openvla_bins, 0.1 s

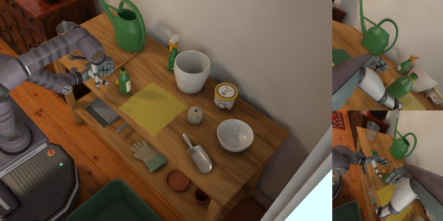R -291 -139 1398, -4 74 67, 8 -67 74, 73, tips 15 -2 140, 21 86 140, 4 86 141, -12 87 136, -27 89 121. L -289 -180 1631, 96 24 15, -9 78 -62, 96, tips 15 14 140, 21 -96 140, 4 -98 140, -12 -99 136, -28 -100 121. Camera 2106, 2 -62 -79

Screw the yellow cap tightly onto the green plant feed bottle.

128 128 128 128 128 128 163 128 128 128 128 128 128 128 128 128 128 128 128 128 128 128 140 131 130 128 128 128 196 128 127 128 128 130 128 128 129 128 128 129 128 128 129 128
